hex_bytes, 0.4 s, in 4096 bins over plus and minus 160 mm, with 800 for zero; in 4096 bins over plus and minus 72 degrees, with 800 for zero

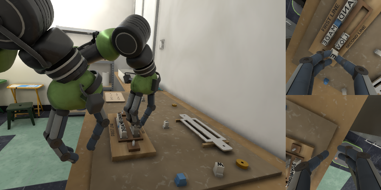R -108 182 243, 0 100 1, -70 1 -72, 21, tips 0 -20 145, 12 18 147, -12 19 147. L 3 188 389, -8 100 -5, 70 9 70, 7, tips 0 13 145, 12 -13 147, -12 -10 146. Base. Camera 1080, 2 27 96, 100 -7 0

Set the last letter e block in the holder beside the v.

800800800800800800D4E8008008008008008008008008008008128A7802801808FFF800800800800800800800800800800800800
